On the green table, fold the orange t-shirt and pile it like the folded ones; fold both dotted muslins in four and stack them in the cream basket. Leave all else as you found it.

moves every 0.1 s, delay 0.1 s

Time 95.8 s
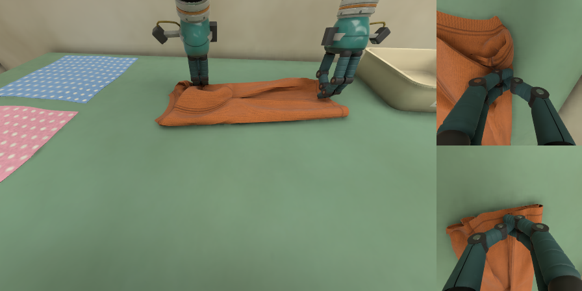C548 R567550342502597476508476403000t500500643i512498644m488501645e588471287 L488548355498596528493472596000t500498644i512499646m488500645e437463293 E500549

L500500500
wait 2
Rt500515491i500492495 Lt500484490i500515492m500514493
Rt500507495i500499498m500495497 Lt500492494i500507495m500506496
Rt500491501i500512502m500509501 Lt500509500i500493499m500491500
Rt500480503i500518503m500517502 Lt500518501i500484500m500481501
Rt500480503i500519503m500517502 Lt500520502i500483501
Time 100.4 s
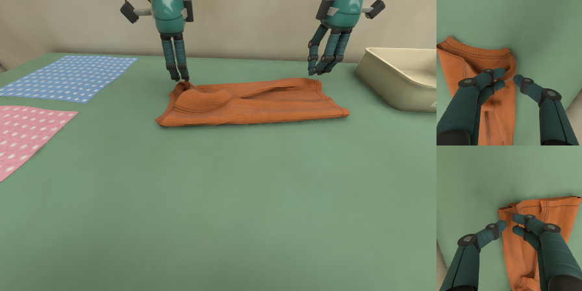C548 R564542359500600503507503400010t500486645i512514646m488513646e587467288 L477541350499599513493487599014t500516645i512485647m488485647e428458292 E500549

R500512501 L500513500
R500513500 L500514500
R500512500 L501514500
R500510500 L502511500
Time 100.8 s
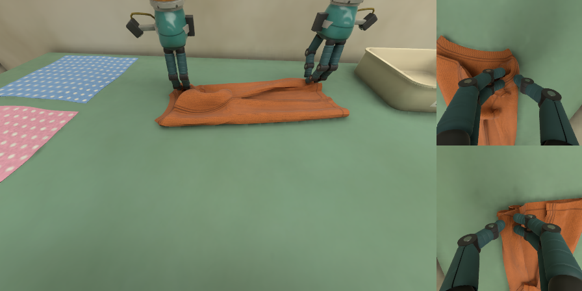C548 R564548360500600504507504400013t500484646i512515646m488515647e585471288 L478547350499599513493487599014t500516646i512485647m488485647e430463293 E500549

R500508500 L501508500
L500505500
R500502500
hold
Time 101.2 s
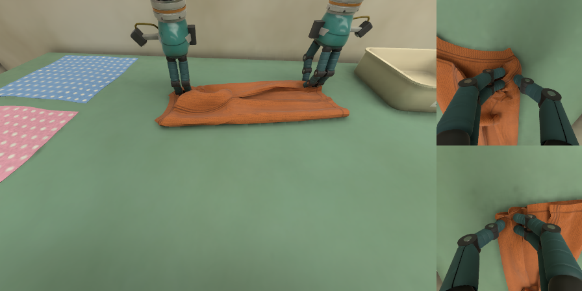C548 R563550360500600504507504400013t500484646i512515646m488515647e584472289 L478550350499599513493487599014t500516645i512485647m488485647e430465293 E500549

hold
R500495500 L500494500
R500490500 L500489500
R499486500 L501484500
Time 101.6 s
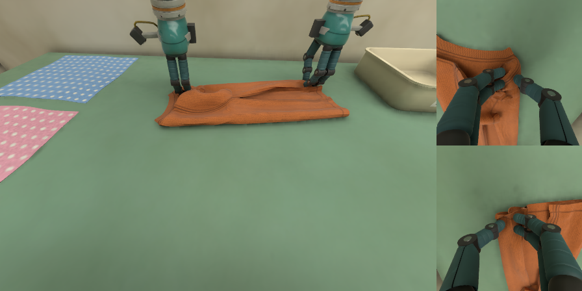C548 R564548360500600504507504400013t500484646i512515646m488515647e585471288 L478547350499599513493487599014t500516646i512485647m488485647e430463293 E500549

R498486500 L502484499499500500500
R497488500 L502486498
R496493500 L503490496498500500500
R493497500501500500500 L505492492497500500500
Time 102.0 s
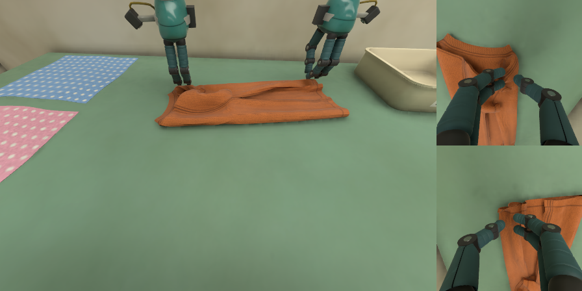C548 R563544360500600504507504400013t500484646i512515646m488515647e586468288 L479542349499599512493488599014t500516646i512485647m488485647e429460293 E500549

R489497500 L507493489497500500500
R487497500501500500500 L509494485498500500500
R484498500 L510496482497500499500
R484499500 L508498484
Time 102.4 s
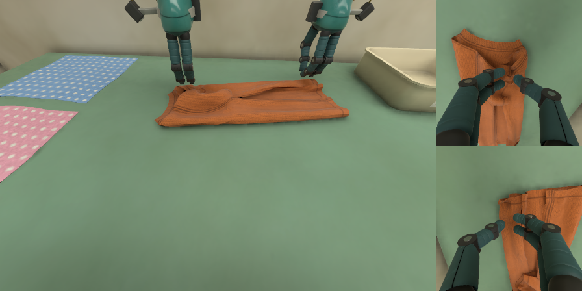C548 R557542360500600505507505400013t500484646i512515646m488515647e584467289 L483539342500600507493493600014t500516646i512485647m488485647e429458293 E500549

R487500500 L506499487498500500500
R493500500 L504500492
hold
hold
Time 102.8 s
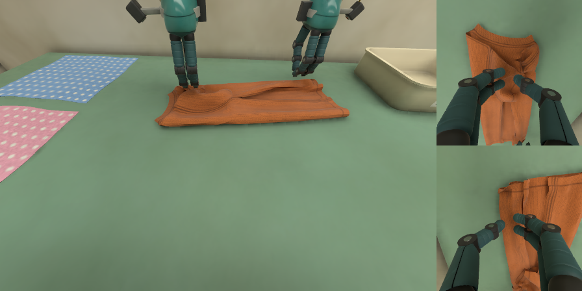C548 R553542360500600505507505400013t500484646i512515646m488515647e582467290 L484539339499600506493494600014t500516646i512485647m488485647e429457293 E500549

hold
R500503500 L500504499499500500500
R500507500 L501509498
R500510500501500500500 L501512497498500500500
R500510500 L501513497
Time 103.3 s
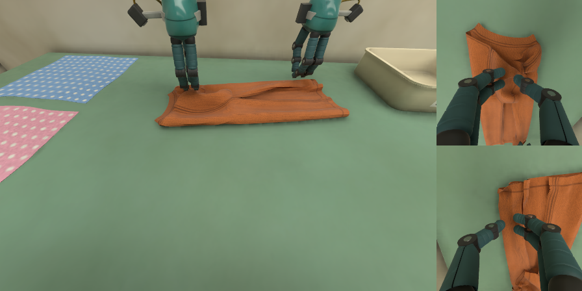C548 R553544360500600505508505400013t500484646i512515646m488515647e582468290 L485541338499600505493495600014t500516646i512485647m488485647e429458293 E500549

R500510500 L502513496498500500500
R500510500 L502513496
R500510500 L501512497498500500500
R500508500 L500510498
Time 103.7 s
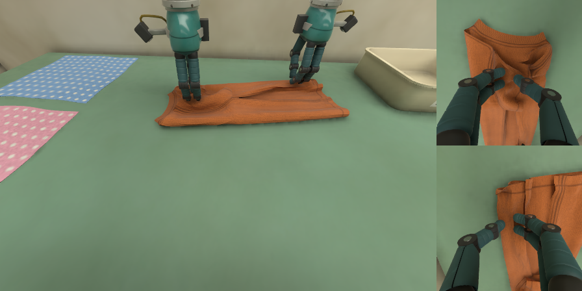C548 R553548360500600506507506400013t500484646i512515646m488515647e582470290 L485546337499600502493498600014t500516646i512485647m488485647e431462293 E500549

L500506498
R500501501
L500501500m500499500
hold
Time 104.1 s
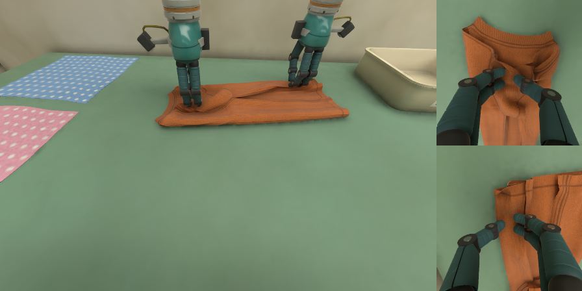C548 R553550360500600506507506400013t500484646i512515646m488515647e581472290 L485549336500600501493499600013t500516646i512485647m488486647e431464293 E500549

hold
R500496499 L501496500m500499500
R500492499 L501492500
R501487499 L502487500
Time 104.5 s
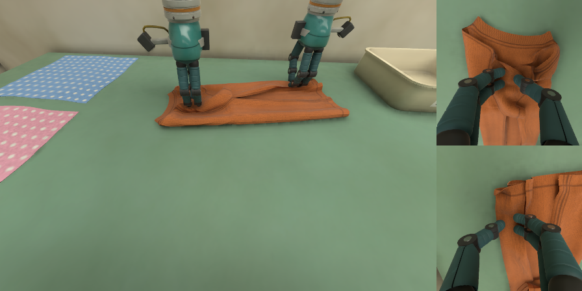C548 R553550360500600506508506400013t500484646i512515646m488515647e581471290 L485549336500600501493499600014t500516646i512485647m488485647e431463293 E500549

R501484498 L503485500
R501483496499504501500 L506486501
R501483493499507501500 L509490502501499500500
R502484491500509501500 L514493503
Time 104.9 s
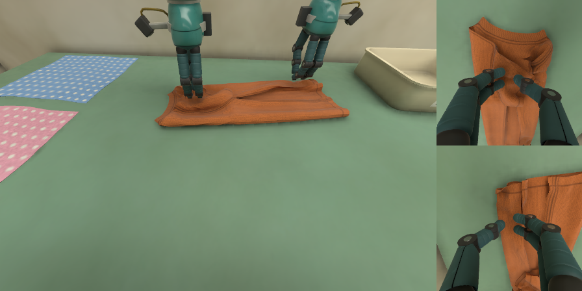C548 R554543358499600506504506400013t500484646i512515646m488515647e586466289 L488542336500600501493499600014t500516646i512485647m488485647e432460293 E500549

R503485489500510500500 L517495503502500500500
R502486487500511500500e515485495 L519498503
R501486487500511501500 L519500504502500500500
R501486487499511501500 L519503504503500500500
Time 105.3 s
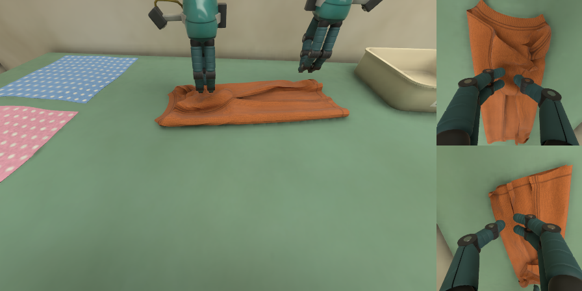C548 R554537354500600506490506401013t500484646i512515646m488515647e591462287 L494541337500600503493497600014t500516646i512485647m488485647e437460293 E500549

R501487487499512501500 L519506504503500500500
R501487487500513501500 L515508503502500500500
R501489486500513501500 L509509502
R501490485500513501500 L505512502501500500500
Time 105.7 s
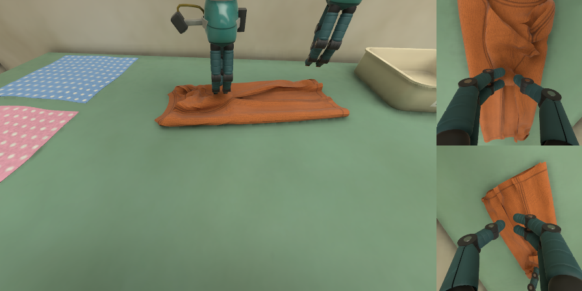C548 R555531348500600506472506404013t500484646i512515646m488515647e597457284 L502543339499600506493494600014t500516646i512485647m488485647e445462293 E500549

R501491486500513501500 L503514501
R501494489499510501500 L501512500
R500496492499507500500 L501508500
R500498496500504500500
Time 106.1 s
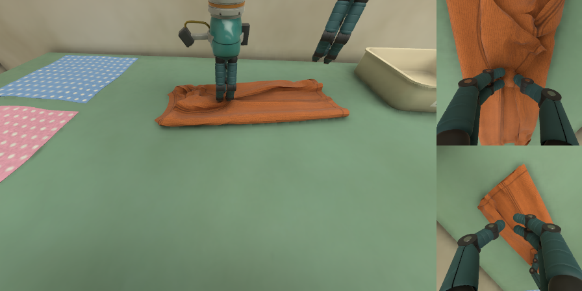C548 R555527343499600506455505411013t500484646i512515646m488515647e602454282 L503548340499600507493493599014t500516646i512485647m488485647e447465293 E500549

L500502500
hold
R500500500
L500499500
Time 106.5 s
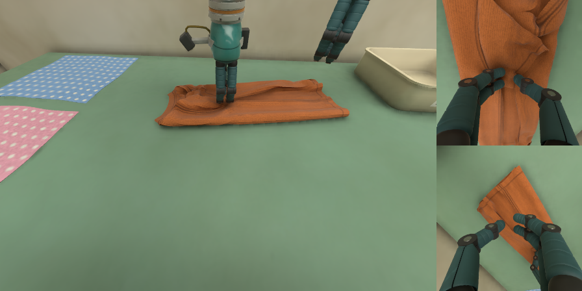C548 R555526342499600506452505412013t500484646i512515646m488515647e602453281 L503549340499600507493493599014t500516646i512485647m488485647e448466293 E500549

R499499500500501500500 L500495500
R499498500500503500500 L500491500
R498496500500506500500 L499485500
R497496500500508501500 L498481499e496484501
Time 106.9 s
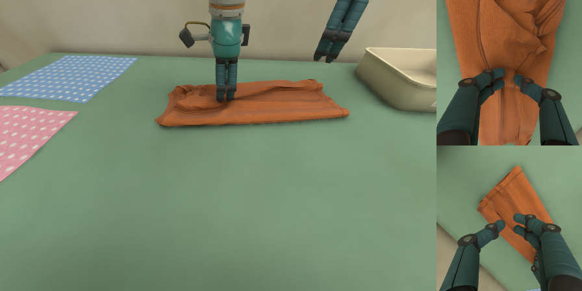C548 R555526342500600506449505414013t500484646i512515646m488515647e602453281 L503547340499600507493493599014t500516646i512485647m488485647e447464293 E500549

R495496499500510501500 L498477498
R494496499500511501500 L496476498
R493498499499510500500 L494477497
R493499500499509500500 L490478496499500500500
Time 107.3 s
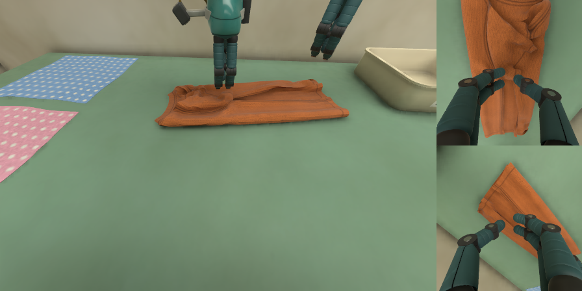C548 R553524341499600506439504421013t500484646i512515646m488515647e601452282 L502538339499600507493493599014t500516646i512485647m488485647e444458293 E500549

R492500499500508501500 L484479495498500500500
R492500499501507501500 L479481494
R491500499500506500500 L473482492498500500500
R491500498500507500500 L468483491
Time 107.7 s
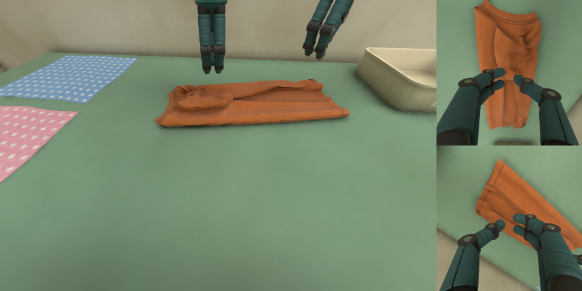C548 R549524341499600506428504430013t500484646i512515646m488515647e599452283 L494528336500600506493494600014t500516646i512485647m488485647e433450293 E500549

R490500498500507500500 L464483490498500500500
R490500499500507501500 L463484489
R490500499500507501500 L461485489498500500500
R490500498500507500500 L460487489
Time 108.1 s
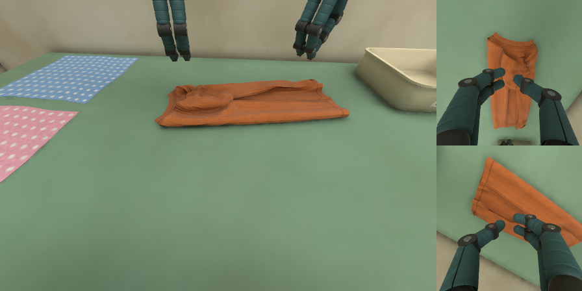C548 R546524340499600506422503437013t500484646i512515646m488515647e597452284 L481521332500600504493496600014t500516646i512485647m488485647e421445290 E500549

R489500498500506500500 L459488489498500500500
R488500498500506500500 L460489488
R487500498500507501500 L462490488498500500500
R487500498500507501500 L464491488
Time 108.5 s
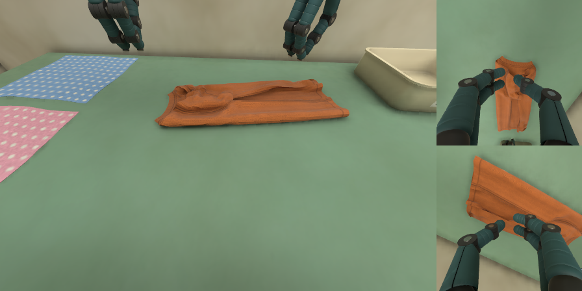C548 R541524339500600506416503445013t500484646i512515646m488515647e595452285 L463516327500600502493498600014t500516646i512485647m488485647e405441283 E500549

R486500499501507501500 L466492489
R486500499501508500500 L467492489e476491480
R484501498501508501500 L467492488
R483502498501508501500e490497504 L467492487
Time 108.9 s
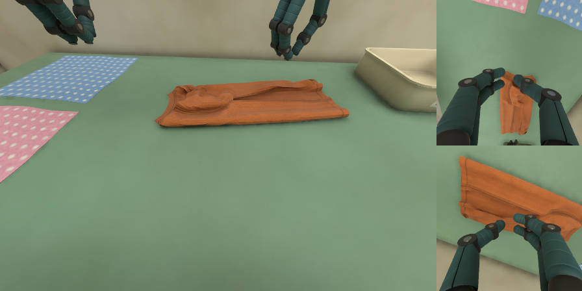C548 R534524339499600507410502457013t500484646i512515646m488515647e590452287 L446512321500600501493499600014t500516646i512485647m488485647e390437271 E500549

R482501499501507501500 L467493487
R481502498501507500500 L466493487
R481502498501508501500 L466494486
R480502499501508501500 L467495486
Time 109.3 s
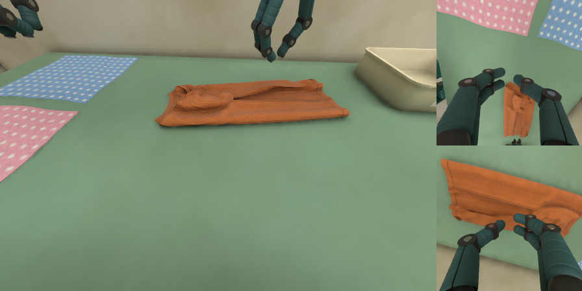C548 R526525338499600508406502467013t500484646i512515646m488515647e585452289 L431508315500600501493499600014t500516646i512485647m488485647e380436260 E500549

R480502499501507501500 L468496486
R480503499501507501500 L469496487
R483502499501506500500 L474497489
R486502499501505500500 L479498491
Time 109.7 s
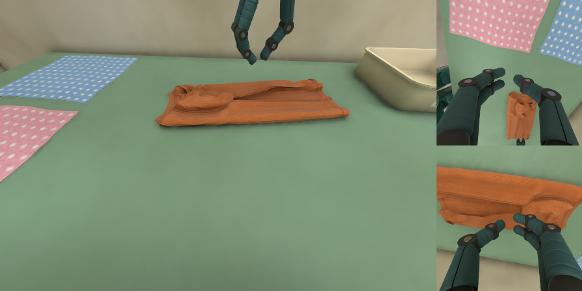C548 R517526337499600510402501478013t500484646i512515646m488515647e579452291 L418507309500600501493499600014t500516646i512485647m488485647e373436249 E500549

R490501499 L484499493
R493501500500502501500 L489500495
L495500498
hold
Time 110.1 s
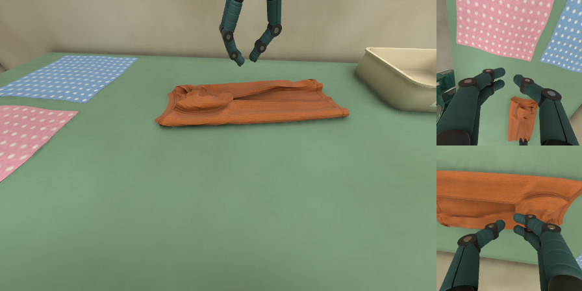C548 R513526337499599510402501482013t500484646i512515646m488515647e576453292 L411506306500600501493499600014t500516646i512485647m488485647e371436245 E500549

R500500500 L500500500
hold
R499500500t500496500i500504500m500504500
R496500500
R491500499501501500500
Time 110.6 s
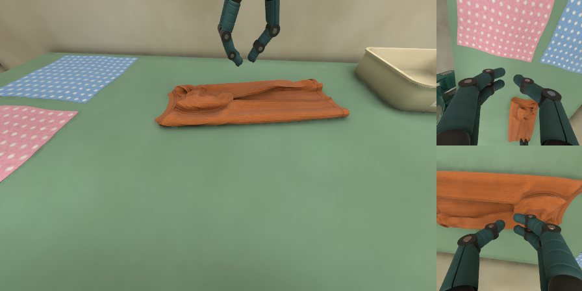C548 R513526337499599510402501482015t500484646i512516646m488515647e576453292 L411506306500600501493499600014t500516646i512485647m488485647e371436245 E500549

R486500499
R481501499500501499500
R477501500500502499500
R473502499
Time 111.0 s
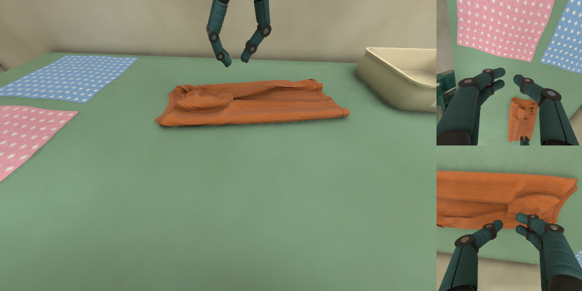C548 R506527337500599511401501484021t500480646i512519646m488518647e568454293 L411506306500600501493499600014t500516646i512485647m488485647e371436245 E500549

R473502499501502500500
R474503499501502500500
R476504499501502500500
R477505499501502500500
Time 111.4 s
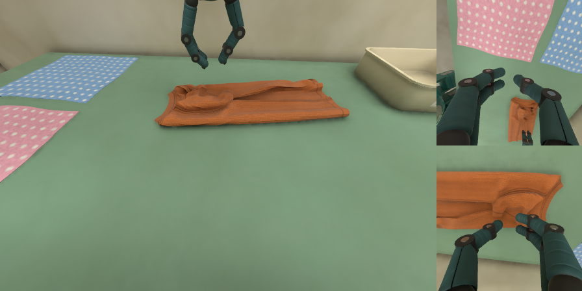C548 R496527336500599512401502487021t500480646i512519646m488518647e560455294 L411506306500600501493499600014t500516646i512485647m488485647e371436245 E500549

R478505500501502499500
R479505500
R480505499501502500500
R481506499
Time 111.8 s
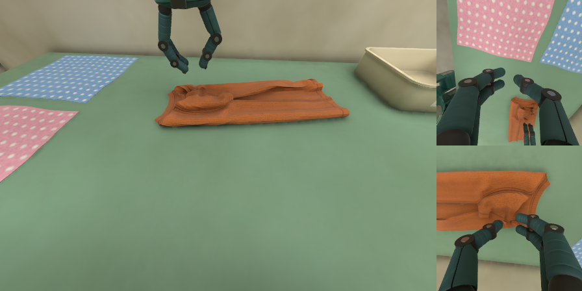C548 R485530336502599512401503490021t500480646i512519646m488518647e547458293 L411506306500600501493499600014t500516646i512485647m488485647e371436245 E500549

R483507500501502500500
R484508500
R486508500500502500500
R487509499500502500500
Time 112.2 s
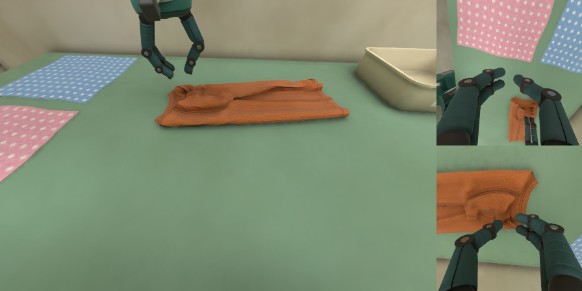C548 R478533336502599513400503492021t500480646i512519646m488518647e539460291 L411506306500600501493499600014t500516646i512485647m488485647e371436245 E500549

R489509499501502499500
R490509499501502499500
R491510500501502500500
R492511500
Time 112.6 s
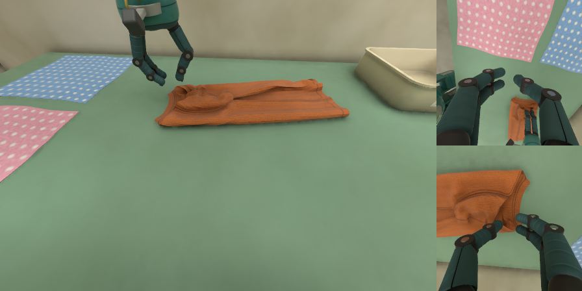C548 R473537335503599514400504496021t500480646i512519646m488518647e533464289 L411506306500600501493499600014t500516646i512485647m488485647e371436245 E500549

R493514500
R494518500
R495521500
R497520500
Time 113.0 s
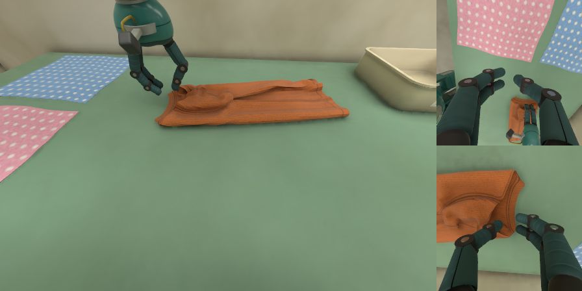C548 R470544335503599514400504496021t500480646i512519646m488518647e528469286 L411506306500600501493499600014t500516646i512485647m488485647e371436245 E500549

R499518500
R500514500
R501510500
R500507500
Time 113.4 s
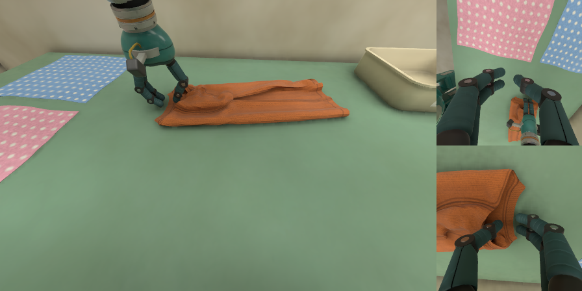C548 R470551335503599514400504496021t500480646i512519646m488518647e526472285 L411506306500600501493499600014t500516646i512485647m488485647e371436245 E500549

R499504500
hold
hold
R501502500i500502502
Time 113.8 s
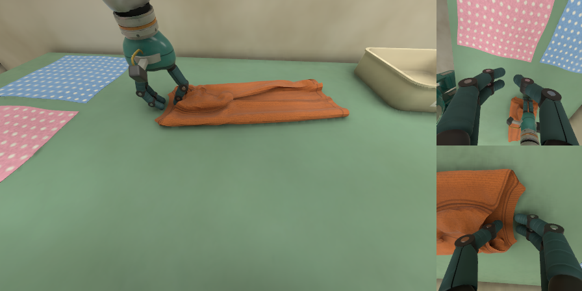C548 R469552335503599514400503496020t500480646i512517645m488518647e525474284 L411506306500600501493499600014t500516646i512485647m488485647e371436245 E500549

Rt500505500i500499502m500495500
R502502500t500506500i500498502
R503502501t500506500i500497501m500495500
R504503501t500506500i500496501m500494500
R505503501t500506500i500495500m500495500
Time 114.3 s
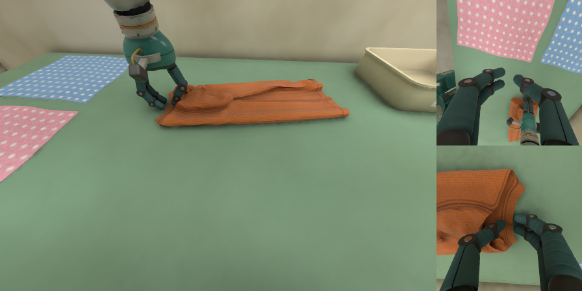C548 R469552335502599514400503496011t500486646i512516646m488514647e526473285 L411506306500600500493500600014t500516646i512485647m488485647e371436245 E500549

R505503500t500506500i500495500m500494500
R505503500t500506500i500495500m500494500
R505503500t500506500m500494500
R505503501t500506500i500496501m500494500
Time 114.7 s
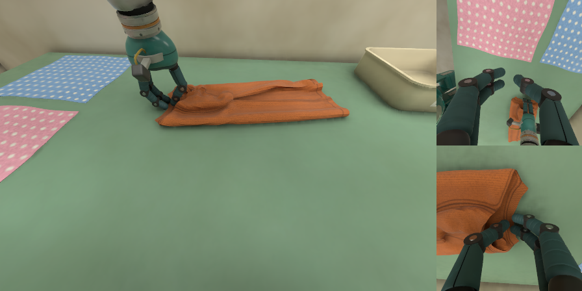C548 R471552335502599514400503496000t500494646i512511646m488507647e528473286 L411506306500600500493500600014t500516646i512485647m488485647e371436245 E500549

R505503501i500496501m500494500
Ri500496500
R504503500i500495500
R503503500i500495500
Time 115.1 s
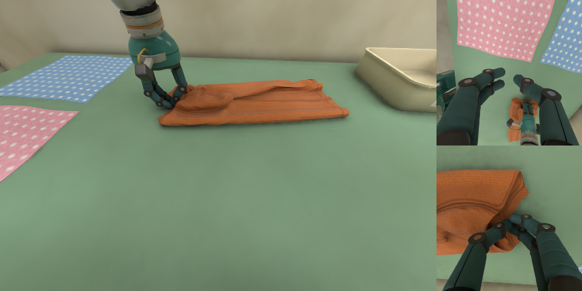C548 R472552336502599514400503496000t500496647i512508647m488504648e529473286 L411506306500600501493499600014t500516646i512485647m488485647e371436245 E500549

Rm500496498
Ri500495500
Ri500495500
Rt500504498i500499500m500495498
Rt500507497i500497499m500493497
Rt500510495i500495498m500490496
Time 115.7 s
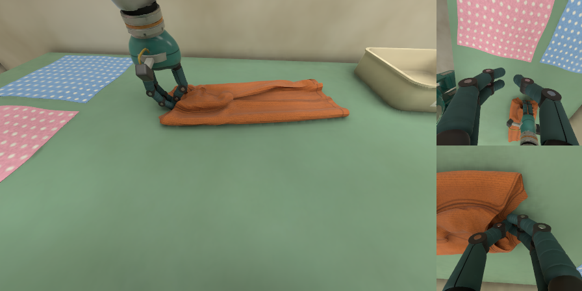C548 R472552336503599514400503496000t500497647i512504647m488504648e529473286 L411506306500600501493499600014t500516646i512485647m488485647e371436245 E500549

Rt500510495i500494498
Ri500495498
hold
Ri500496498
hold
Rt500510495i500495498m500490495
Rt500517490i500490495m500484492
Rt500523485i500485491m500479488
R501499500i500485492
R501494500
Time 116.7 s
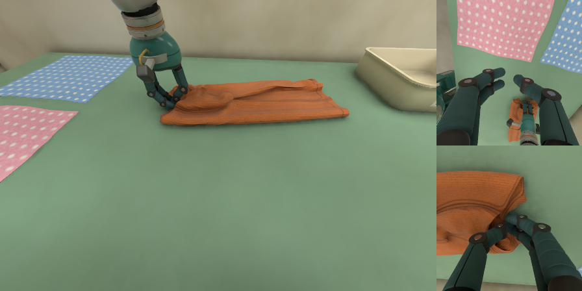C548 R472552336503599514400504496000t500500644i512501645m488501647e529473286 L411506306500600501493499600014t500516646i512485647m488485647e371436245 E500549

R501488501t500519489i500488494m500482491
R502484501t500513493i500492497m500487494
R503483501t500510495i500495498m500490495
R504484500499500502500t500512493i500493496m500487493
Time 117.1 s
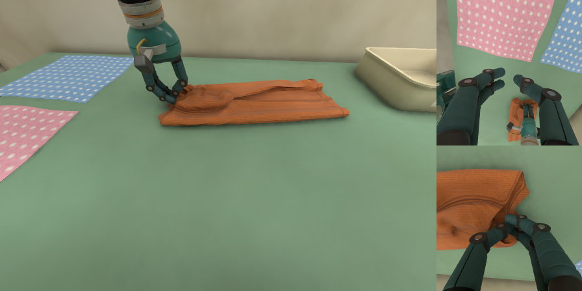C548 R473547336503599514400504496000t500500645i512502645m488502647e532469288 L411506306500600501493499600014t500516646i512485647m488485647e371435245 E500549

R505484500t500515491i500490495m500485492
R506484501499499503500t500495501i500503501m500502499
R506484501498499503500
R508485501498499503500
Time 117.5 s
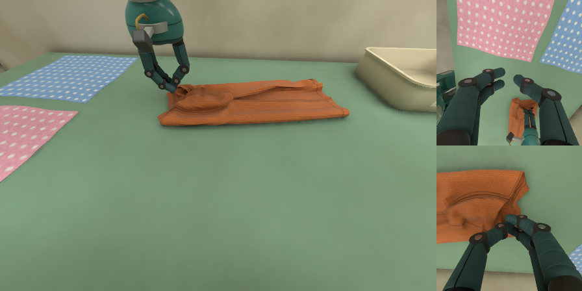C548 R475540336500599513400501496000t500499645i512502645m488502647e537465290 L411506306500600501493499600014t500516646i512485647m488485647e371435245 E500549

R509485501t500498500i500502501
R509485501499500502500t500501499i500499500m500498499
R507488501499500503500t500499499i500501500m500499499
R506492500499499502500t500498500i500502501
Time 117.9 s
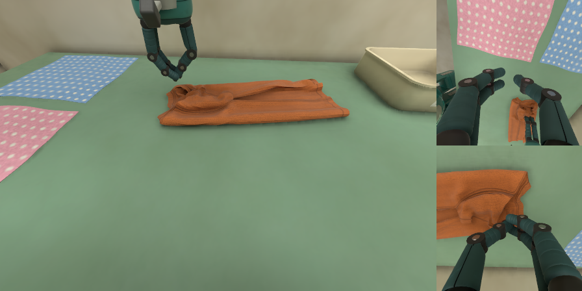C548 R479533337496599511400496495000t500497644i512502645m488504646e545460292 L411506306500600501493499600014t500516646i512485647m488485647e371436245 E500549

R504496500
Rt500500499i500502501
Rt500500499
hold
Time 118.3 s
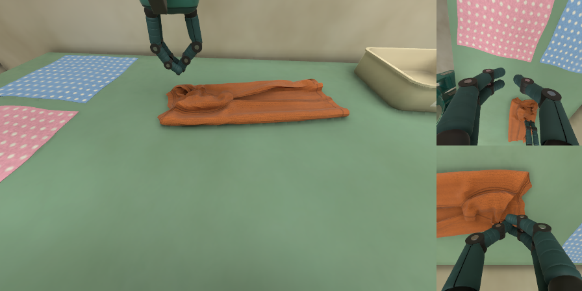C548 R480531337494599511400495494000t500497644i512502645m488503646e546460292 L411506306500600501493499600014t500516646i512485647m488485647e371436245 E500549

hold
R504500500500501500500 B500502502
R510500500t500499500 B500505504
R516501500500501500500i500503501 B501508507
R519501500500502500500 B501511510
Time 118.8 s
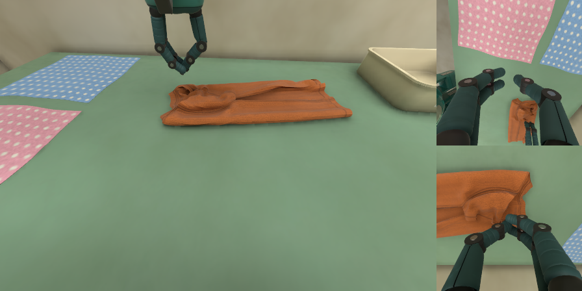C548 R484531337494599511400495495000t500496643i512502645m488503646e551459293 L411506306500600501493499600014t500516646i512485647m488485647e371436245 E500549

R521500500500502500500 B501512511
R520500500500502500500t500499500 B501512511
R518500499499502500500m500501500 B501510509
R514501499i500504501 B501508507
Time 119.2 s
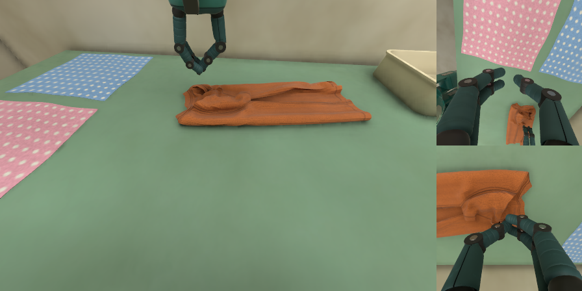C548 R492531337494599511400495498000t500496643i512502645m488503646e559458293 L411506306500600501493499600014t500516646i512485647m488485647e372436245 E500549

R508501500500501500500t500499500
Rt500498500
hold
hold
